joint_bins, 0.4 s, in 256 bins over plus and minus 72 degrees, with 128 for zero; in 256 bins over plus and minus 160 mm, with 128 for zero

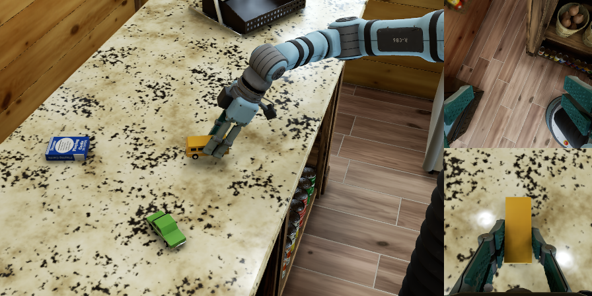R joints 6 67 96 50 -75 37, 416 -543 1013, 42 -25 -87, -51 -86 1, 36. L joints 54 5 81 16 -111 150, 572 202 1093, 39 -18 -90, -56 -83 -8, 120. Torso joints 433. Camera 1005 257 1841, -46 -60 -65, -80 61 0

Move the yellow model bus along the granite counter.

139 108 150 102 89 159 60 128 128 128 128 128 128 255 128
